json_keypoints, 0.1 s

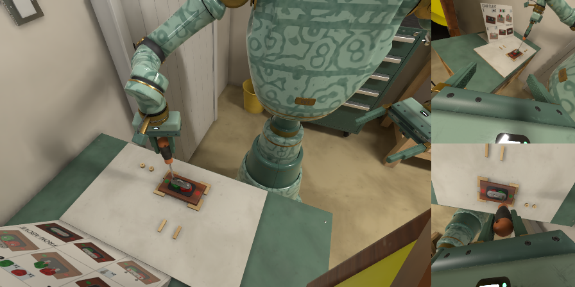R 345 -392 228, -1 0 -100, 17 -99 0, 33. L 302 144 306, 34 -86 -39, -92 -38 5, 110. Base. Camera 725 -185 709, -65 -11 -75, -15 99 -1
{"right": {"points": [346.5, -392.1, 347.6, 340.6, -365.6, 227.8, 349.5, -418.2, 227.6]}, "left": {"points": [261.3, 246.7, 352.9, 241.9, 118.9, 309.1, 361.8, 168.9, 303.1]}, "base": [0.0, 0.0, 0.000]}

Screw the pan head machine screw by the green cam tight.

{"right": {"points": [346.0, -390.7, 345.3, 351.9, -370.4, 225.2, 336.8, -411.5, 225.5]}, "left": {"points": [262.0, 246.2, 352.9, 242.6, 118.5, 309.0, 362.4, 168.5, 302.9]}}
